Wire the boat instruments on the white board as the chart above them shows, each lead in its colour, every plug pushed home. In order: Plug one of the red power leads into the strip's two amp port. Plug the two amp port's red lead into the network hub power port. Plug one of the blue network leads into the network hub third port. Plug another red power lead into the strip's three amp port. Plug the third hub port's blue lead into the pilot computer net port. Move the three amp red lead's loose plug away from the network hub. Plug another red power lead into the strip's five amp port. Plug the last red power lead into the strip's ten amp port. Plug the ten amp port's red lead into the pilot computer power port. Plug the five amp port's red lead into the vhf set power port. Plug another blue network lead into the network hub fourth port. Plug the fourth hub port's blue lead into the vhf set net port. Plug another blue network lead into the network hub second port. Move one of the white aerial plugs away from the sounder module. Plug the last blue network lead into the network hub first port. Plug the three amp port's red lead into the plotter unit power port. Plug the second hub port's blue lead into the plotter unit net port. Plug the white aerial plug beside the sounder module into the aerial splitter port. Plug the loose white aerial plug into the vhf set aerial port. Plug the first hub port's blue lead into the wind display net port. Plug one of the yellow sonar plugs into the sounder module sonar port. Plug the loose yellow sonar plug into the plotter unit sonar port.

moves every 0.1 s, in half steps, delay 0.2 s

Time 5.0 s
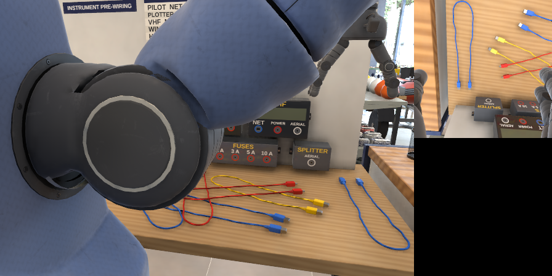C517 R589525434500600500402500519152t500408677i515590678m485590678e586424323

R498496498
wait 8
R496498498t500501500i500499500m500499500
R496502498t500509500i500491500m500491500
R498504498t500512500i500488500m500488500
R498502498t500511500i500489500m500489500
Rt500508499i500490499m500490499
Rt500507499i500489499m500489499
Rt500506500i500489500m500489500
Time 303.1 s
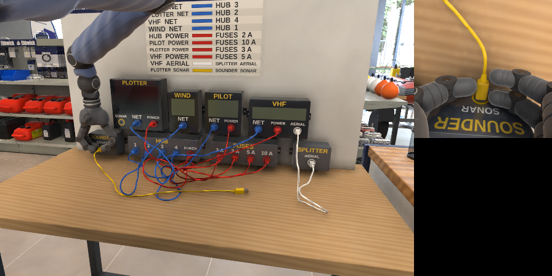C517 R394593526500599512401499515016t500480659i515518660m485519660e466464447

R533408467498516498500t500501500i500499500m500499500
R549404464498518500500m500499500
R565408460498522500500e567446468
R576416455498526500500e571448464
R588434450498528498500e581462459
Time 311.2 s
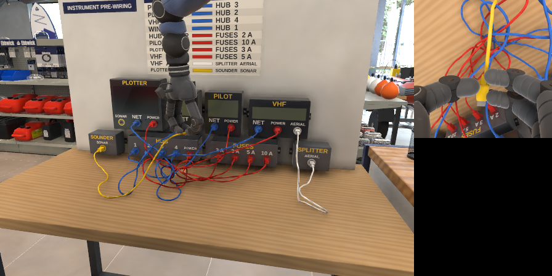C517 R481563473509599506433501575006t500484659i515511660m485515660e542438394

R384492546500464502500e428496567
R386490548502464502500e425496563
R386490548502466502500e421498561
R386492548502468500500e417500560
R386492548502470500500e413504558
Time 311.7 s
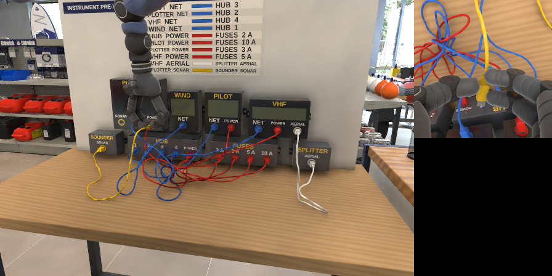C517 R450561487506599508412501548006t500484659i515511660m485515660e522435414

R388494552502474502500e412506554
R396500555500476502500e412512552
R419510557500480500500
R447522561502486500500e447542539
R477526556502492502500
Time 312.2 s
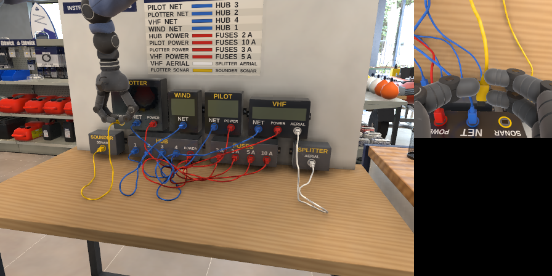C517 R421561501503600509403501523006t500484659i515511660m485515660e497435429

R498528544502496502500
R504516528
R503508510
R498498500
hold
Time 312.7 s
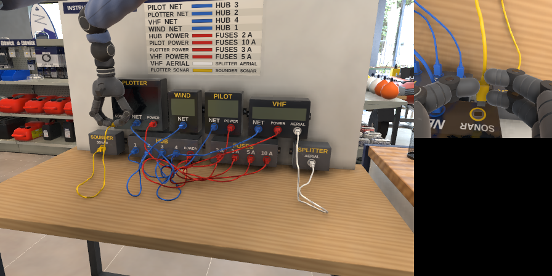C517 R415567514502600510401500516006t500484659i515511660m485515660e488442436

hold
R503500510508504497500
R506502520516508497500
R504500522514508497500
R504498518
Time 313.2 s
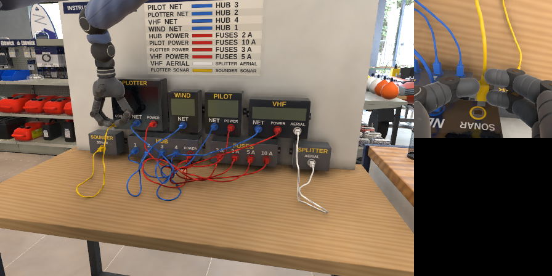C517 R415568516503599512401501517006t500484659i515511660m485515660e488443436

R501498512
hold
hold
hold
R501498506
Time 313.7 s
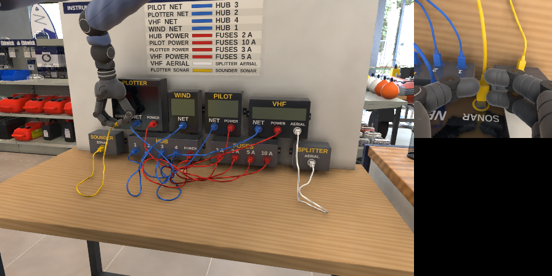C517 R416568519504598518402501520006t500484659i515511660m485515660e488443436

R501498508
hold
hold
R501498514
R504496520
R504496524
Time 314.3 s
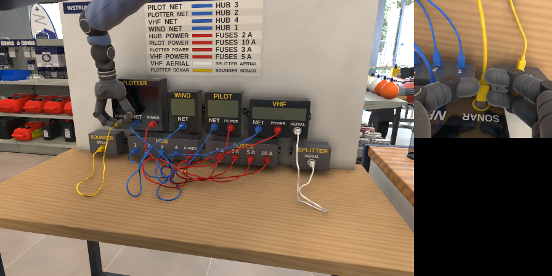C517 R416568519504598518402501520006t500484659i515511660m485515660e488444437

R504498524
R504500526
R504500524
R504500518
hold
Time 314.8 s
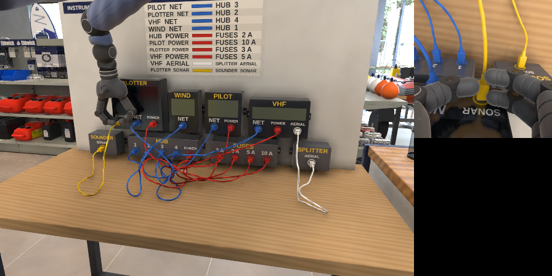C517 R417568522504598518402500520006t500484659i515511659m485515660e487444437

hold
R501500508t500520487i500485492m500482491
R500500500t500504499i500502502m500498501
R498500498t500484506i500522508m500517507
R498496498t500475508i500527509m500524508
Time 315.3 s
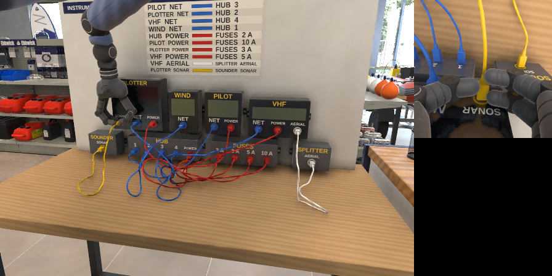C517 R417568522504598518402500520006t500484659i515511659m485515660e487444437

R497480492t500472507i500530508m500527507e496486498
R500458482i500515503m500522504e501472492
R515440471502500500500m500514502e526464478
R533432461t500499500m500501500e545462468
R554426453502502500500t500503500m500495499e564458456
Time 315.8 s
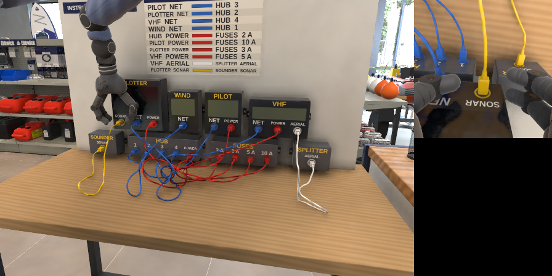C517 R417563520505598518402501520064t500456667i515541669m485545669e488440436

R569428446504502500500e577458445
R577430443506502499500t500501500m500496500e587460434
R583432442506504499500e586464430
R585434442504504500500e584466426
R583434442504504500500e580468423
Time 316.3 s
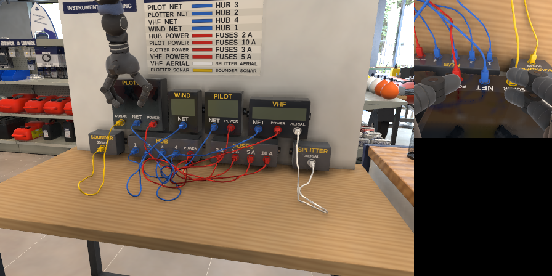C517 R434544507505597523402500521061t500458667i515541669m485541669e506428422

R583432442506504499500e579472417
R585432442506504497500e579476413
R585434442506502497500e574480411
R583434442504502498500e572484407
R581436445504504500500e566488408
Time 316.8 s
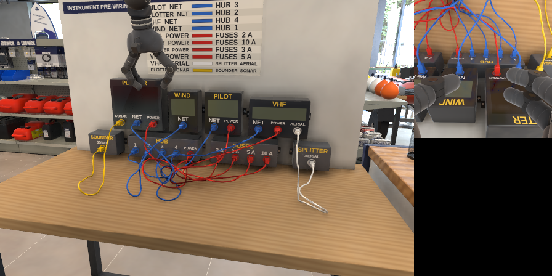C517 R458527492506595529403499525061t500458667i515541669m485541669e528419399

R576438449504504500500e560492410
R568446454504502498500e545486418
R557454459e525470423
R542460470e517474440
R530468477500502500500e518490456
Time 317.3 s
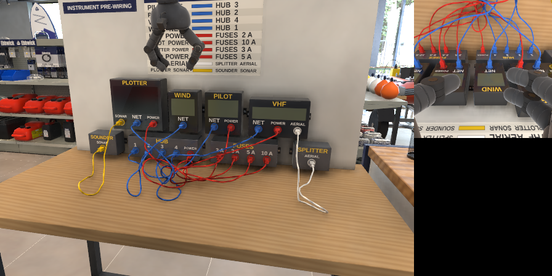C517 R479512479507594534404498526061t500458667i515541669m485541669e545414374

R517484486
hold
R498498498500500498500
hold
hold
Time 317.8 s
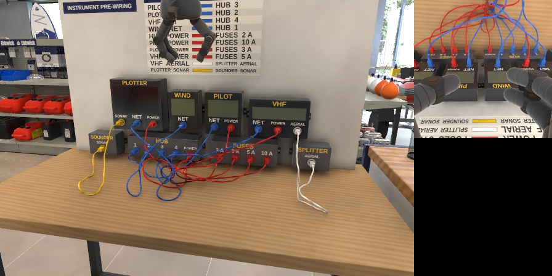C517 R485507475507594534404497527061t500458667i515541669m485541669e548410364

hold
R498498498
hold
hold
hold
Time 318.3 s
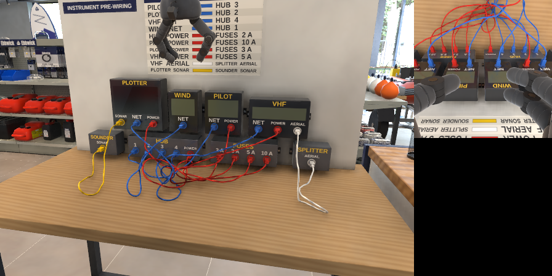C517 R485507475508594534404498527061t500458667i515541669m485541669e547410364

hold
hold
hold
hold
hold
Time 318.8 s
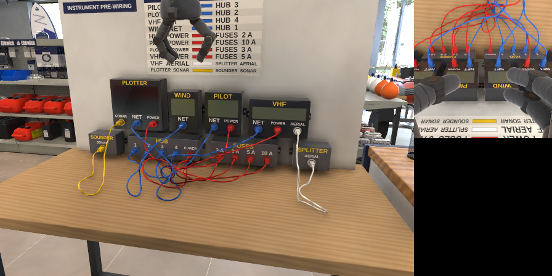C517 R485507475508594534404498527061t500458667i515541669m485541669e547410364

done
